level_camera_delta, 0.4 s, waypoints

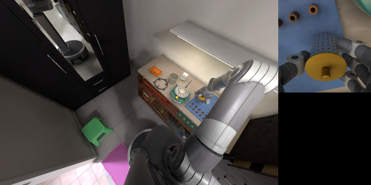R 611 841 395, 20 98 6, -26 0 96, 53, tips 0 -37 176, 30 30 177, 0 39 178, -30 29 177. Base. Camera 906, 0 88 48, 100 0 0

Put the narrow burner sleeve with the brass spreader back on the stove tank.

R493470502500501500485t500510498i500498500m500487498r500498500 B500500500
